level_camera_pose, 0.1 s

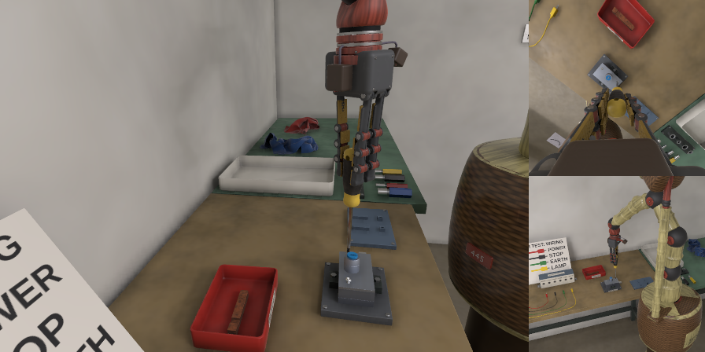R 137 188 510, 1 100 1, -53 0 85, 31. Camera 412, -2 36 93, 100 4 0
R534547377501600501447500585031

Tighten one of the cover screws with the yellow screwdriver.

R534548378500600500496500600001
